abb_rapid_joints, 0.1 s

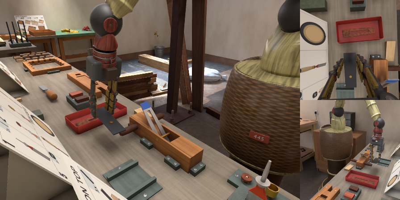R joints 39 24 38 79 -16 32 -106, 504 -430 902, 1 -20 -98, -99 17 -4, 43. Torso joints 267. Camera 852 52 1209, -70 -57 -43, -63 78 2
MoveAbsJ [38.6,23.7,37.9,79.4,-16.2,32.3,-105.5], vmax, fine, tool0;
g_MoveTo 43.4;
Set_torso [266.8];

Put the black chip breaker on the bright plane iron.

MoveAbsJ [36.0,13.2,41.8,86.2,-30.4,30.9,-91.6], vmax, fine, tool0;
g_MoveTo 32.9;
